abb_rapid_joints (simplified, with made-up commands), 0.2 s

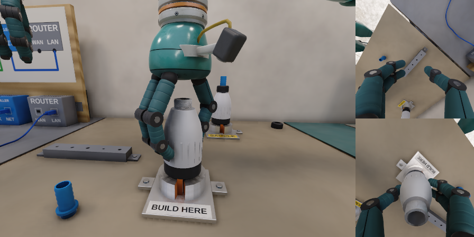R joints 103 33 -65 104 89 -98 -43, 409 23 928, -1 -1 -100, -70 71 0, 48, tips 0 -32 145, 12 34 146, -12 33 146. L joints 100 84 -54 106 -73 106 86, 450 299 1060, -1 -1 -100, 81 59 -1, 39, tips 0 29 145, 12 -27 147, -12 -27 147. Torso joints 430. Base. Head 6 14. Camera 196 9 1015, 96 9 -25, 10 -100 0
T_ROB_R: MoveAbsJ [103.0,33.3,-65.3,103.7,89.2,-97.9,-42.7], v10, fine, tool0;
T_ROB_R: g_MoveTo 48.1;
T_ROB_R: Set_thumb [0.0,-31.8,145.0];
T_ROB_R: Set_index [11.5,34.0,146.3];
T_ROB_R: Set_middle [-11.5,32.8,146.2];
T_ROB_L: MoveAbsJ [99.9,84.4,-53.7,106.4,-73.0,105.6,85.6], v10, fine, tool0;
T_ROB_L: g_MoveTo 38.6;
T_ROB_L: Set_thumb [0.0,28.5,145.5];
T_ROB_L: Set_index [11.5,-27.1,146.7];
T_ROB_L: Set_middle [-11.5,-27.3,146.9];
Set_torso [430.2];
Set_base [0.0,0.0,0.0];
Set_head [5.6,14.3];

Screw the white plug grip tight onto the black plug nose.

T_ROB_R: MoveAbsJ [102.5,33.3,-64.8,104.1,88.6,-98.2,-16.5], v10, fine, tool0;
T_ROB_R: g_MoveTo 32.3;
T_ROB_R: Set_thumb [0.0,-9.8,139.0];
T_ROB_R: Set_index [11.5,15.0,142.3];
T_ROB_R: Set_middle [-11.5,15.4,142.3];
T_ROB_L: g_MoveTo 38.2;
T_ROB_L: Set_thumb [0.0,28.0,145.8];
T_ROB_L: Set_index [11.5,-26.5,146.2];
T_ROB_L: Set_middle [-11.5,-26.7,146.4];
Set_base [-0.2,-0.2,0.0];
